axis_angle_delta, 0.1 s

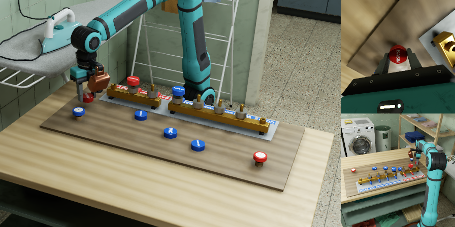R 724 -134 56, 0 0 -100, -94 34 0, 46. Base. Camera 2171 1005 1004, -77 -42 -48, -50 86 6

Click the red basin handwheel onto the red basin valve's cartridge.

position: -2.1 3.0 4.1; rotation: -0.01 -0.02 -1.00 23.5; gripper: 3.6
base: 0.0 0.0 0.0
